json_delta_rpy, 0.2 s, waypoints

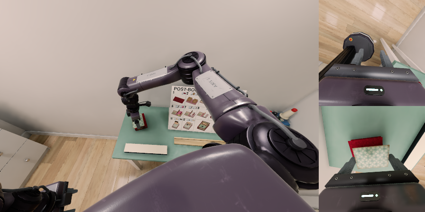R 508 -81 871, -1 0 -100, -98 21 1, 101. L 252 283 919, 0 0 -100, 98 -19 0, 50. Base. Head -29 52. Camera 122 -34 1479, 54 -30 -79, -48 -88 0

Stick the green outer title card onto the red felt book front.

{"right": {"position": {"x": 14.7, "y": 2.9, "z": -8.8}, "rotation": {"roll": 0.1, "pitch": -0.6, "yaw": 1.0}, "grip": 0.87}, "left": {"position": {"x": 0.1, "y": 0.1, "z": -0.2}}, "head": {"pan": 0.1, "tilt": 0.0}}
